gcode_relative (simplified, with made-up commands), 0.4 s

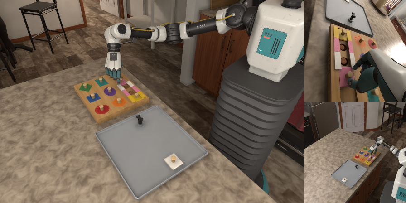R 447 -537 50, 0 0 -100, 68 73 0, 16, tips 15 25 124, 15 68 126, 7 44 72, -10 40 62, -21 40 58. Base. Camera 961 236 662, -53 -55 -64, -71 70 -1

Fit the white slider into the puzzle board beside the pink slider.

G91 G1 X12.2 Y67.7 Z0.5 A0.0 B0.0 C0.0 S15.4
M100 (middle) -0.9 -0.2 0.8
M100 (ring) 0.1 -0.4 2.4
M100 (little) 0.5 -1.0 1.2
